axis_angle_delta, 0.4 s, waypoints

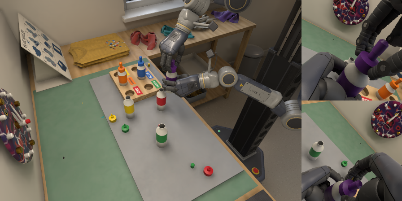R 447 -117 261, 1 -1 -100, 97 25 1, 24, tips 16 26 124, 23 66 125, 7 65 126, -10 43 56, -22 42 51. L 455 -136 183, 30 -88 -38, -95 -32 0, 18, tips 14 -28 123, 23 -58 125, 7 -62 124, -10 -43 56, -22 -42 51. Base. Camera 805 423 731, -31 -63 -71, -89 45 -1

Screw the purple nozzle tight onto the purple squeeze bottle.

right position: 0.0 0.2 -0.1; rotation: 0.00 0.01 -1.00 41.3; gripper: 0.9; thumb: 0.4 3.3 -1.2; index: -0.3 -1.8 -0.6; middle: -0.1 -1.6 -0.7; ring: 0.0 0.0 0.0; little: 0.0 0.0 0.0
left position: 0.8 0.5 0.1; rotation: 0.01 -0.01 1.00 25.8; gripper: 0.3; thumb: 0.3 -1.5 -0.4; index: -0.1 0.8 -0.3; middle: -0.1 0.8 -0.3; ring: 0.0 0.0 0.0; little: 0.1 0.1 0.1
base: 0.0 0.0 0.0
